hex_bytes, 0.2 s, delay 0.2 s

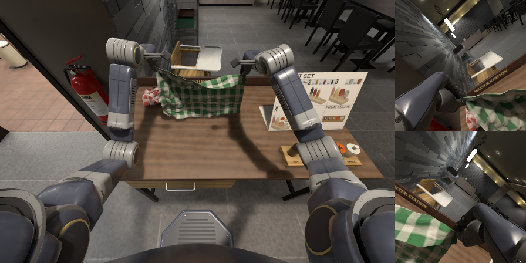R 205 360 577, 0 92 38, 0 -38 92, 0, tips 14 38 124, 24 46 124, 6 49 125, -10 43 56, -22 42 51. L -180 337 577, 0 92 39, 0 39 -92, 0, tips 13 -39 125, 24 -47 125, 6 -50 126, -10 -43 56, -22 -42 51. Base. Head 0 54. Camera 1451, 0 81 58, 100 0 0

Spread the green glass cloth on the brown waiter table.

80780780A7F08007FDFFF8008008008008008008008008008008008008008008007F57F9808800800800FFF800800800800800800800800800800800800800800800800800800800800
